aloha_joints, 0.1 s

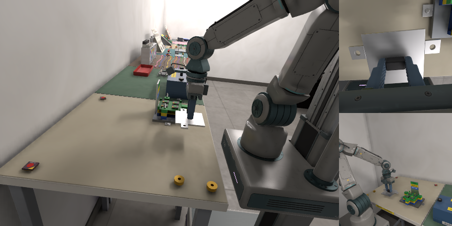R joints -98 25 -111 138 29 55 -34, 342 5 98, 0 1 -100, 3 -100 -1, 31. Torso joints 457. Camera 402 645 393, 2 -90 -43, -99 -7 10
[-1.715, 0.429, -1.937, 2.415, 0.509, 0.952, -0.595, 0.29, 0.457]

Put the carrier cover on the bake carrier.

[-1.489, 0.313, -1.870, 2.314, 0.369, 0.953, -0.626, 0.21, 0.457]
